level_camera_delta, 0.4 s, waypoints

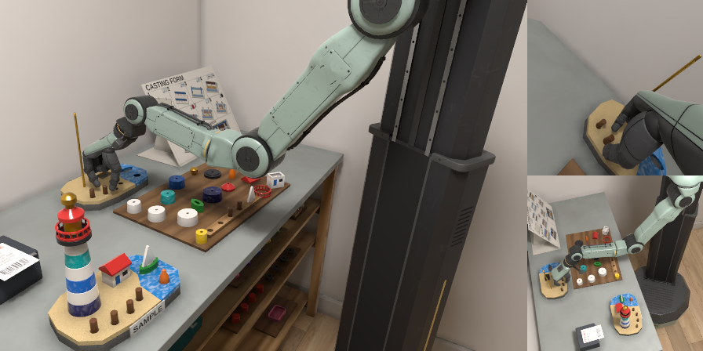R -414 570 1091, -1 100 3, -96 -2 29, 17, tips 20 31 149, 21 79 150, 8 53 79, -13 50 72. Base. Camera 634, 3 43 90, 100 -6 0

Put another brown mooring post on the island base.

R540480490500500501507t499496500i499506500m499499510r500499507 B500500500
